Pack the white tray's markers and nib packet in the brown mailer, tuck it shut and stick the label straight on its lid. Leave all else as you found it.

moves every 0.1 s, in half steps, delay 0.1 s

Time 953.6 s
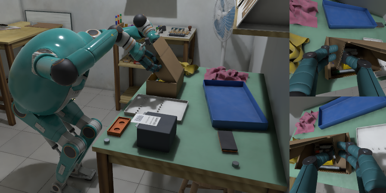C526 R513605538578562505484528405000t500492645i512505644m488507647e429586474 L528605584562561450459472413000t500507646i512493645m488490647e499595681

R484548505495492482500e493582486 L482550505495506484500e492556527
R491532504498496489500e494556492 L489534502496504491500e495540518
Re499518498 L497516499i500512495m500519491
hold
hold
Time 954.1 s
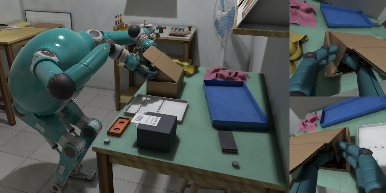C526 R509612539585552506490527404000t500492645i512505644m488507647e426599471 L525612585566552446453473416000t500507646i512493645m488490647e497604687

Rt500521488i500491497m500480490
R503500501t500511495i500495499m500490496 L500506500t500489494i500506498m500510496
R502498499t500500501i500499500m500499500e500510500 L501504502t500501500i500501500m500501500e501510502
Rt500498500i500501500m500501500e502510499 L501502502t500501500i500498500m500499500e501512497
R502500499t500498500i500503500m500503500 L501504502501502502500t500502500i500497501m500497500
R499498498t500497499i500504500m500503499 L499500503t500503499i500495500m500496499
R493496500t500492499i500509501m500509499e497508499 L493496504t500510499i500491500m500492499e502508499
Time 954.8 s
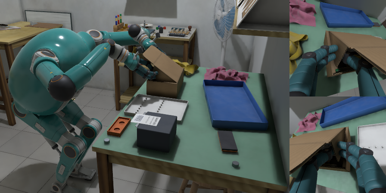C526 R509612539585553507491527404002t500489646i512507645m488510648e426600471 L524612585565553446453473416003t500510647i512492645m488488647e497606687

R478492503t500485499i500518501m500517498e499516498 L479490509t500517499i500482501m500484500e502516496
R457486507t500487500i500514502m500517499e499522498 L461486516i500486501m500488500e502522492
R443480509i500510501m500510499e500524500 L448482523t500509500i500491501m500493500e503526486
R440480511500500500500m500502500e505526504 L443482523m500499500e507530478
R455488508e509520506 L458486516e507520478
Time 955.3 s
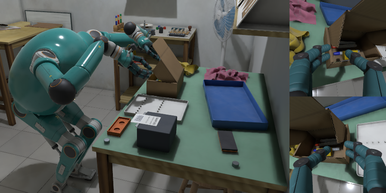C526 R501608540585553507491527404033t500475646i512523646m488527646e426604471 L516609589565553446452473416034t500526645i512476646m488475646e497610685

R479494504e505510504 L481494508e504510485
hold
hold
hold
R497474507499498503500t500506500i500495500m500496500 L526490536502500511500t500495500i500504500m500505500
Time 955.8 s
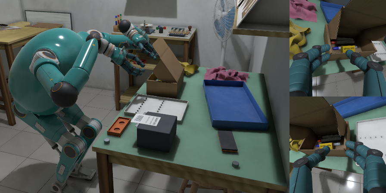C526 R495606541585553507491527404034t500474646i512525646m488525646e427607471 L511607591565553446452473416034t500526646i512476646m488475646e498613682

R494450513499496506500 L554482570503500522500
R495440518497494507500m500496500 L575480563503502529500t500495500i500505500
R496442519497494507500t500506500i500495500m500496500 L592482530505504533500t500495500i500505500m500505500
R499446520499496506500t500505500i500496500m500496500 L602486498505508533500t500495500i500504500m500505500
R503448527499496506500t500505500i500495500m500496500 L603490478505508533500t500495500i500505500
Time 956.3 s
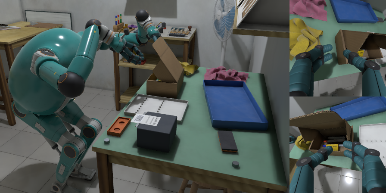C526 R493593545582557510494525403021t500481646i512519646m488520646e434599475 L529603602549569447458465416022t500520646i512481646m488481646e494611692

R507452532498498504500t500506500i500495500m500496500 L598496467505508533500t500495500i500505500m500505500
R510456534498498504500t500505500i500495500m500496500 L591498457504508531500t500495500m500505500
R513460537498498504500t500505500i500495500m500496500 L577508442504506528500t500495500i500505500m500505500
R514464539498498504500t500505500i500495500m500496500 L560518424504506528500t500495500i500505500m500505500
R516464542498498504500t500505500i500495500m500496500 L539526410505506526500t500495500m500505500
